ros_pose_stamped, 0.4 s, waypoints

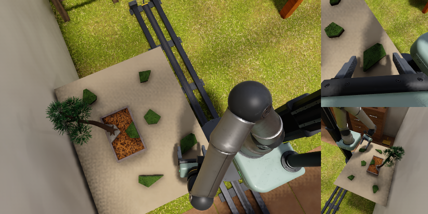R 309 -63 63, -26 -68 -68, -93 36 0, 84. Base. Camera 454 -30 1041, -10 -24 -97, -91 41 0
pose: {position: {x: 0.3093, y: -0.0632, z: 0.0626}, orientation: {x: 0.518, y: -0.757, z: 0.226, w: 0.329}}
gripper: {position: 0.0839}
base: {forward: 0.0000, left: 0.0000, turn_left: 0.000}

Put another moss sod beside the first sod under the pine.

pose: {position: {x: 0.2991, y: -0.0904, z: 0.0280}, orientation: {x: 0.520, y: -0.757, z: 0.220, w: 0.329}}
base: {forward: 0.0000, left: -0.0001, turn_left: 0.000}
